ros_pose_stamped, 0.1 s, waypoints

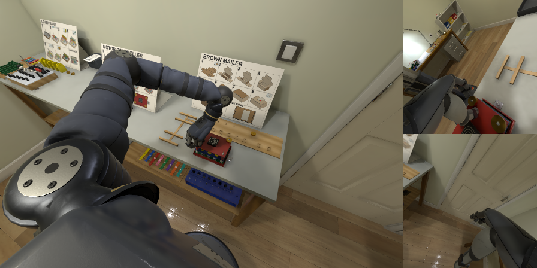R 358 -452 331, 0 0 -100, 100 0 0, 96, tips 15 -12 123, 21 106 124, 4 106 125, -13 107 122, -28 104 102. L 407 305 94, 3 -1 -100, 96 -29 3, 31, tips 15 -24 124, 24 -70 125, 6 -70 125, -10 -40 66, -21 -39 59. Base. Head 38 50. Camera 110 47 618, 50 40 -77, 62 -78 0
right_pose: {position: {x: 0.3575, y: -0.4519, z: 0.3313}, orientation: {x: -0.707, y: -0.707, z: 0.000, w: 0.000}}
right_gripper: {position: 0.0960}
right_thumb: {thumb_x: 0.0149, thumb_y: -0.0120, thumb_z: 0.1231}
right_index: {index_x: 0.0211, index_y: 0.1056, index_z: 0.1242}
right_middle: {middle_x: 0.0039, middle_y: 0.1062, middle_z: 0.1253}
right_ring: {ring_x: -0.0126, ring_y: 0.1067, ring_z: 0.1216}
right_little: {little_x: -0.0282, little_y: 0.1044, little_z: 0.1022}
left_pose: {position: {x: 0.4075, y: 0.3045, z: 0.0935}, orientation: {x: 0.802, y: 0.598, z: 0.007, w: 0.012}}
left_gripper: {position: 0.0314}
left_thumb: {thumb_x: 0.0151, thumb_y: -0.0237, thumb_z: 0.1243}
left_index: {index_x: 0.0237, index_y: -0.0699, index_z: 0.1252}
left_middle: {middle_x: 0.0064, middle_y: -0.0704, middle_z: 0.1249}
left_ring: {ring_x: -0.0096, ring_y: -0.0401, ring_z: 0.0658}
left_little: {little_x: -0.0215, little_y: -0.0391, little_z: 0.0593}
base: {forward: 0.0000, left: 0.0000, turn_left: 0.000}
head: {pan: 0.670, tilt: 0.880}

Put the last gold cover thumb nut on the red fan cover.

right_pose: {position: {x: 0.3578, y: -0.4516, z: 0.3309}, orientation: {x: -0.707, y: -0.707, z: 0.000, w: 0.000}}
left_pose: {position: {x: 0.4076, y: 0.3045, z: 0.1039}, orientation: {x: 0.801, y: 0.598, z: 0.007, w: 0.012}}
left_gripper: {position: 0.0324}
left_thumb: {thumb_x: 0.0149, thumb_y: -0.0239, thumb_z: 0.1243}
left_index: {index_x: 0.0242, index_y: -0.0698, index_z: 0.1252}
left_middle: {middle_x: 0.0058, middle_y: -0.0700, middle_z: 0.1249}
left_ring: {ring_x: -0.0096, ring_y: -0.0401, ring_z: 0.0661}
left_little: {little_x: -0.0214, little_y: -0.0391, little_z: 0.0595}
base: {forward: 0.0000, left: 0.0000, turn_left: -0.001}
head: {pan: 0.667, tilt: 0.880}
